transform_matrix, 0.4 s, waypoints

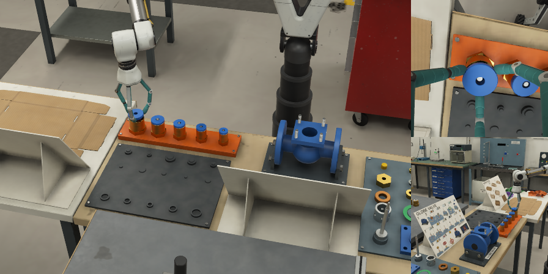R 408 -520 86, -1 4 -100, 35 94 4, 48, tips 0 -29 198, 26 16 199, -27 16 199. Base. Camera 2029 156 1445, -74 -19 -65, -24 97 -2
matrix: -0.938 0.346 -0.006 0.408 0.346 0.937 0.041 -0.520 0.020 0.037 -0.999 0.086; gripper: 0.048; thumb: 0.000 -0.029 0.198; index: 0.026 0.016 0.199; middle: -0.027 0.016 0.199
base: 0.000 0.000 0.000

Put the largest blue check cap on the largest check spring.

matrix: -0.938 0.346 -0.003 0.408 0.346 0.938 0.034 -0.520 0.015 0.031 -0.999 0.080; gripper: 0.033; thumb: 0.000 -0.005 0.192; index: -0.008 -0.004 0.186; middle: 0.008 -0.004 0.185
base: 0.000 0.001 0.000
